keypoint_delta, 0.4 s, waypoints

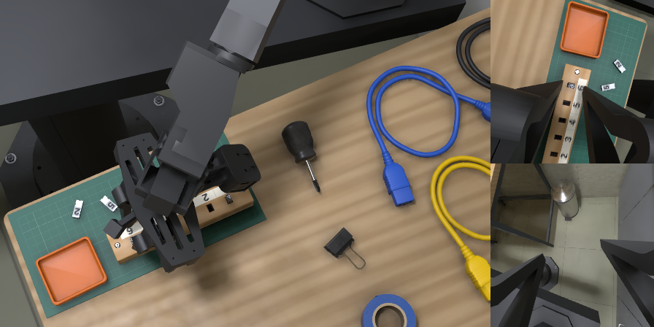R -715 752 145, 40 83 -38, -73 4 -68, 66. L -109 888 226, -32 94 -14, -42 -1 91, 24. Camera 944, 2 94 33, 100 -2 0

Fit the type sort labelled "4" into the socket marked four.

R500500500500501500500501500 L546482521503501501503501501
